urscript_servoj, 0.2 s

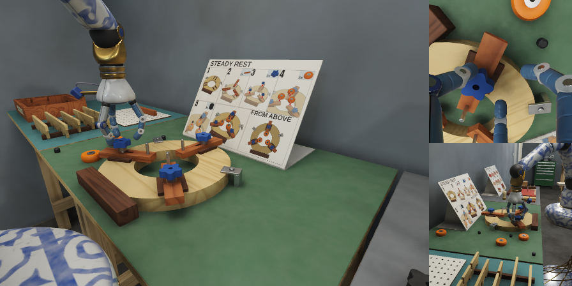R joints -59 37 -17 89 13 56 11, 404 374 81, -2 0 -100, 89 45 -2, 60, tips 0 -40 147, 32 19 147, -32 19 147. Torso joints 536. Base. Camera 169 -225 279, 65 67 -35, 71 -70 -1
servoj([-1.0211, 0.6395, -0.2891, 1.5618, 0.2213, 0.9844, 0.1978])
rq_move(148)
set_thumb([0.000, -0.040, 0.147])
set_index([0.032, 0.019, 0.147])
set_middle([-0.032, 0.019, 0.147])
set_torso([0.536])
set_base([0.000, 0.000, 0.0000])

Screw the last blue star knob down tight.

servoj([-0.9824, 0.7001, -0.2828, 1.4509, 0.2273, 1.0290, 0.1827])
rq_move(152)
set_thumb([0.000, -0.036, 0.146])
set_base([0.000, 0.000, -0.0001])
